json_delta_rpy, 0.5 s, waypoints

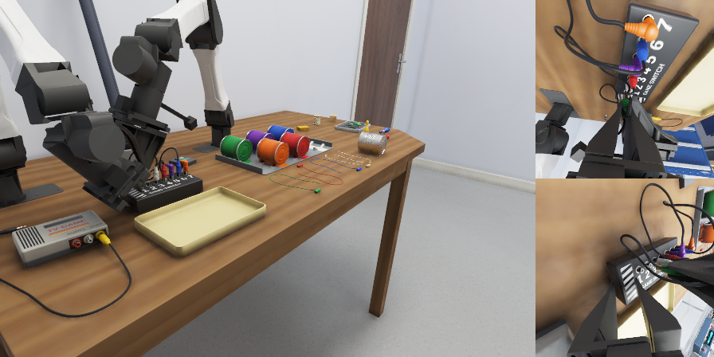R 280 -145 30, 2 61 -79, 1 79 61, 34. L 263 -94 79, -2 -44 -90, 100 -4 0, 10. Camera 878 -446 314, -59 72 -36, 77 64 3

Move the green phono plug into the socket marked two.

{"right": {"position": {"x": 0.1, "y": -0.2, "z": -0.2}, "rotation": {"roll": 0.0, "pitch": -0.1, "yaw": 0.0}, "grip": 0.41}, "left": {"position": {"x": 3.2, "y": 2.4, "z": -10.6}, "rotation": {"roll": 1.2, "pitch": 0.7, "yaw": 0.6}, "grip": 0.00}}
